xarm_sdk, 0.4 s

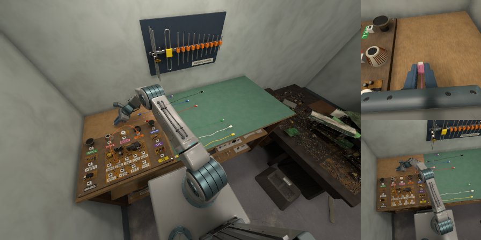R 673 367 39, 1 79 -62, 100 -1 0, 13. Base. Camera -6 122 746, 58 -23 -78, -37 -93 0
arm.set_servo_cartesian([673.2, 366.7, 38.6, -179.9, -52.0, 89.2])
arm.set_gripper_position(100)
base.move(0.0, 0.0, 0.0)

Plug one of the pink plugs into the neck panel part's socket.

arm.set_servo_cartesian([673.5, 367.2, 47.8, -179.8, -52.0, 89.1])
arm.set_gripper_position(0)
